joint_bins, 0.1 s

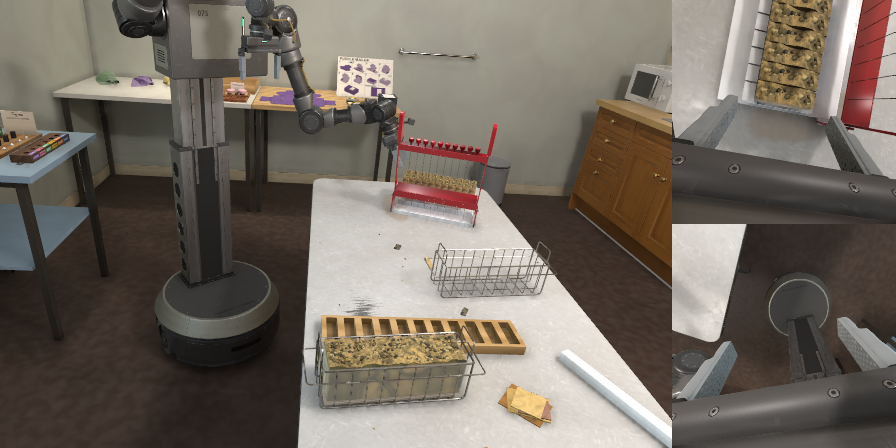R joints 129 -8 -98 120 -57 26 -137, 312 48 494, 0 0 -100, 0 -100 0, 110. L joints 11 13 49 94 -46 -80 31, 460 602 172, 39 26 -88, 56 -83 0, 96. Torso joints 896. Base. Camera 1686 -706 750, -70 56 -44, 60 80 7

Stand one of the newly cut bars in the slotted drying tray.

128 127 128 127 128 129 128 255 128 129 128 127 128 129 128 223 128 128 128 128
